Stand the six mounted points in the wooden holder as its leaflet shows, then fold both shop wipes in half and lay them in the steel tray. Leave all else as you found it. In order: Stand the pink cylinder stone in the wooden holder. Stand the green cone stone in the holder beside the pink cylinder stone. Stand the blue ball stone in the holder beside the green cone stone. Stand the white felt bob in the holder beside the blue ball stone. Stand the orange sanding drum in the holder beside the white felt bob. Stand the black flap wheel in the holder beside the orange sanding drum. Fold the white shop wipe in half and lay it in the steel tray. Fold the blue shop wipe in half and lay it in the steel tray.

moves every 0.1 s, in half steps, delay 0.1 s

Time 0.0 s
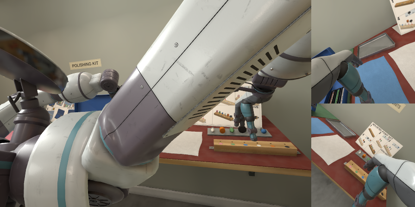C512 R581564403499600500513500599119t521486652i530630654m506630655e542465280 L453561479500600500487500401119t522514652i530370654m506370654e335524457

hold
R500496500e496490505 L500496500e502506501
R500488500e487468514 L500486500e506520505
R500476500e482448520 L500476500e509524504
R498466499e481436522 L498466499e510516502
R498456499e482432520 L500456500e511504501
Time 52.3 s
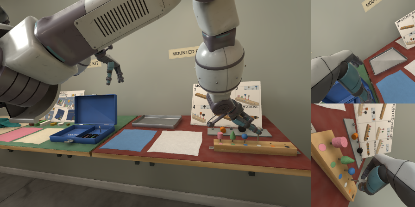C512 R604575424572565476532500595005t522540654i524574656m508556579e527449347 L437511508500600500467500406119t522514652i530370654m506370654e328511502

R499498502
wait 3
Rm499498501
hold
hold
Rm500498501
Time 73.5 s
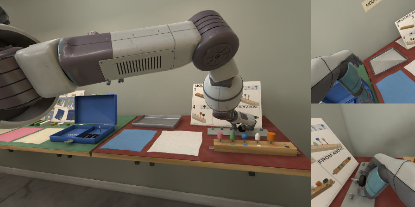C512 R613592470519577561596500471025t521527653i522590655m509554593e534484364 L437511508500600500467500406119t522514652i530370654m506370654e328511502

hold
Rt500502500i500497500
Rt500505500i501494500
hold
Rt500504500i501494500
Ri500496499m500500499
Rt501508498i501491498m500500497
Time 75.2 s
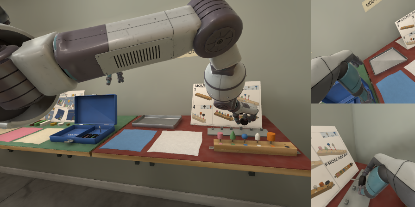C512 R615579466519585550598486486019t522530653i523584655m509554582e534474358 L437511508500600500467500406119t522514652i530370654m506370654e328511502

R521476444454464477500m500501498
R519482443454464477500
R517482444454464475500e487450499
R516484441454464475500
R518486440453464474500
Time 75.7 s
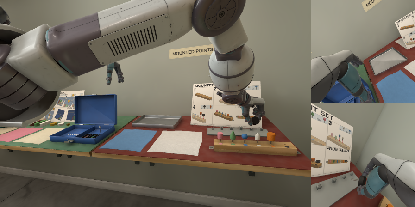C512 R620573449527594518590468529019t522530653i523584655m509555579e531463353 L437511508500600500467500406119t522514652i530370654m506370654e328511502

R519490438453466474500
R517494439454466475500
R516494441454464477500
R516498441454464477500e487468509
R515500443454466475500e490474508
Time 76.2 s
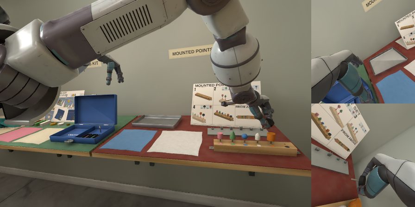C512 R625571431547588490566472569019t522530653i523584655m509555579e528453353 L437511508500600500467500406119t522514652i530370654m506370654e328511502

R514508445456466476500e493484506
R513518453457466478500e498496504
R509530460461470480500
R504532476472480485500
R500530491484490493500
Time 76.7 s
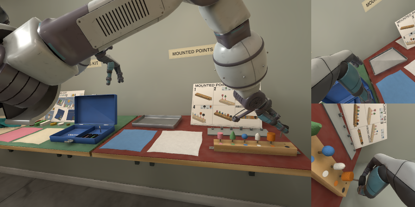C512 R628572418567571478539492592019t522530653i523584655m509555579e527450353 L437511508500600500467500406119t522514652i530370654m506370654e327511502

R499516502
hold
R500498500500500500500
hold
Rt502515497i502486497m499498502
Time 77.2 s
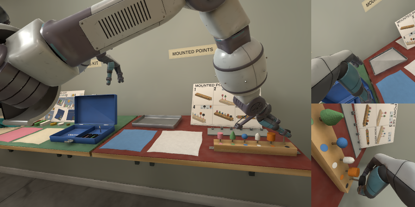C512 R629577416573564475532500595019t522530653i523584655m509555579e528452355 L437511508500600500467500406119t522514652i530370654m506370654e328511502

hold
hold
Rm500498501
Rm500498501
Rm500498501
Rm500499502
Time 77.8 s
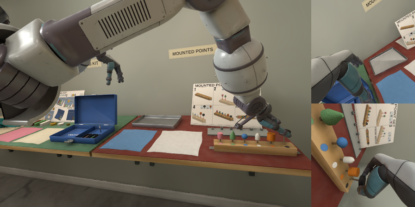C512 R629577416572564475532500595018t522530653i523585655m508552582e528452355 L437511508500600500467500406119t522514652i530370654m506370654e327511502

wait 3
R498502499
R499504497498500499500
R501506498
R504506502
R505508502
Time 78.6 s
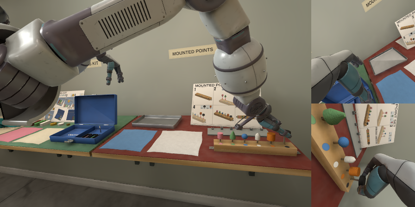C512 R629577416573564475532501595017t522530653i523585655m508551583e528453356 L437511508500600500467500406119t522514652i530370654m506370654e327511502

R506508501
R502506501
R498504499
hold
hold
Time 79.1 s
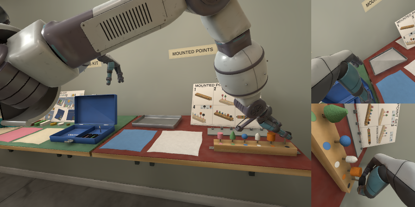C512 R630579416573564475532501595017t522530653i523585655m508551583e529454356 L437511508500600500467500406119t522514652i530370654m506370654e328511502

hold
R500506500
R500512500
R500516500
R500516500
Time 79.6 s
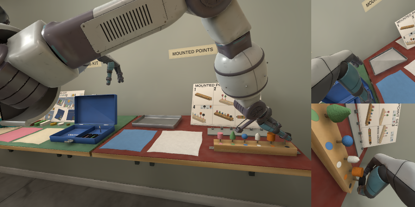C512 R630581416573564475532501595017t522530653i523585655m508551583e529455356 L437511508500600500467500406119t522514652i530370654m506370654e327511502

R500516500e505514504
R500514500e503510503
Re502506501
hold
hold
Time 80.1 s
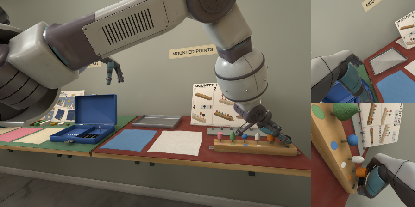C512 R630584416573564475532501595017t522530653i523585655m508551583e530458356 L437511508500600500467500406119t522514652i530370654m506370654e328511502

hold
Ri502487497m500498501
Rt501509499i501494500m500498506
Rt501495502i501509502m500502529
Rt500476503i501528502m499528557
R500502500t498460499i505539498m498566562
